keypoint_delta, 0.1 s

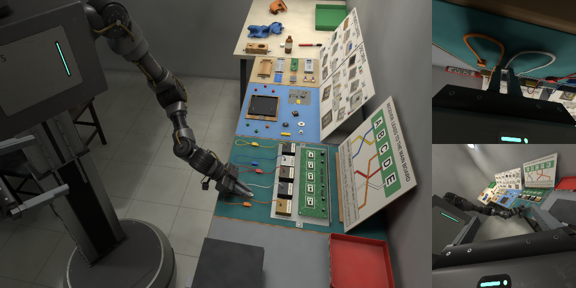R -331 420 413, 63 26 73, 62 39 -68, 110. L 72 959 773, 76 62 -20, 25 0 97, 14. Base. Camera 1779, -3 68 74, 100 5 0

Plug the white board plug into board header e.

R500500500 L505463499496499486503499513 B500500500
